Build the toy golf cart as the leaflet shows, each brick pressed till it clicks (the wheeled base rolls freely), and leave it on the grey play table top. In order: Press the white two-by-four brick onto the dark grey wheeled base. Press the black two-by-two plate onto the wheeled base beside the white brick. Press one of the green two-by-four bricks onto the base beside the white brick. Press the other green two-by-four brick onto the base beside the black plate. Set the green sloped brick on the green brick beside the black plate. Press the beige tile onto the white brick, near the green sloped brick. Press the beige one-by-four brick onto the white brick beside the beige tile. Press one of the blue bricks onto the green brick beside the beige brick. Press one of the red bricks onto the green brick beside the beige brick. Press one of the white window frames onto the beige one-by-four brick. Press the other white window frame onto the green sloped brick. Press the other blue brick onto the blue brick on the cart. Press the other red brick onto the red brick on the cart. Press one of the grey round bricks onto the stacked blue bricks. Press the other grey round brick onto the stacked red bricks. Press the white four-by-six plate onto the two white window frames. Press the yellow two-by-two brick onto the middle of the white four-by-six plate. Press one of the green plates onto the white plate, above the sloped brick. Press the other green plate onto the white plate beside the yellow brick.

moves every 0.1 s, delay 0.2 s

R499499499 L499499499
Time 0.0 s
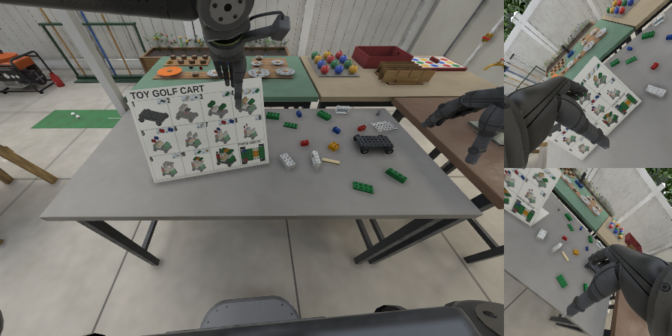C549 R590550314500600500492500600081t513490603i518589604m503590605r489590602l476588586e617511220 L492544346500600500508500400081t513510603i518411604m503410605r489410602l476412586e430494281 E496549

hold
Ri501500500r500491501l500498501
Rm501500500r500464495l502480506
Ri502500500m502500500r502447472l505455497
Rr502458456l506449473
Rl503469461
Rr501497483l502491469
Rl500500489
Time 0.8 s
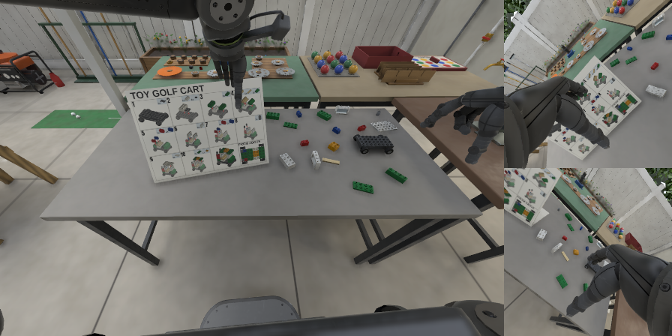C549 R590550314500600500492500600081t513490603i520589604m505590605r491533563l482532564e617511220 L492544346500600500508500400081t513510603i518411604m503410605r489410602l476412586e430494281 E496549

Ri500499500r500501496l501501496
R503509502t500505501i500495501m500495500
R509523507
R515539514t500504501m500495500r500500499l500500499
R520549518t500506501i500497500m500499500
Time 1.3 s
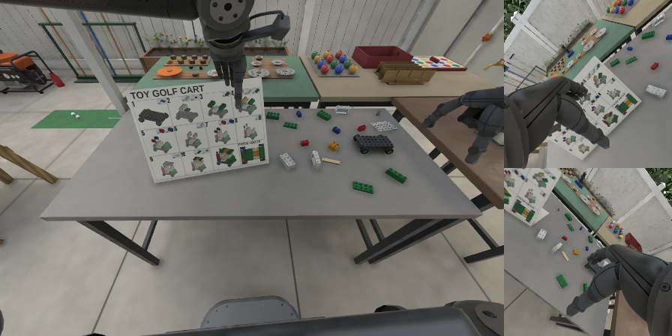C549 R592553315500600500492500600080t513493604i520585605m505586605r492534556l483533551e618512221 L492544346500600500508500400081t513510603i518411604m503410605r489410602l476412586e430494281 E496549

R521554520t500501500i500499500m500499500
R520556521
R514557522i500501500
R507558524
R494554526
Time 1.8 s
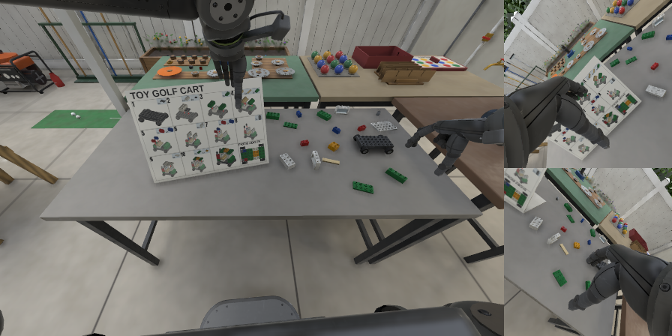C549 R600576324499600500492500600076t513496604i520583605m505584605r492534556l482533550e623518230 L492544346500600500508500400081t513510603i518411604m503410605r489410602l476412586e430494281 E496549

R479549528
R462539527
R450527525
R443515521
R440505518
